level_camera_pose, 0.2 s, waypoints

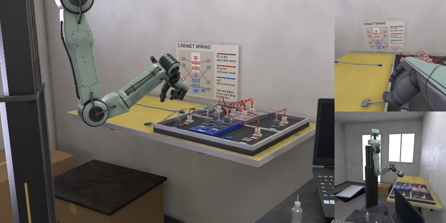R -6 387 1785, -39 80 45, 76 0 65, 19, tips 19 29 149, 20 83 150, 8 52 90, -13 48 80. Base. Camera 531, -1 24 97, 100 2 0
R499597696461580545576500565019t500500500i500500500m500500500r500500500 B500500500

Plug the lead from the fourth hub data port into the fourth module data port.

R491605703450580533556501583019t500501500i500499500r500500499
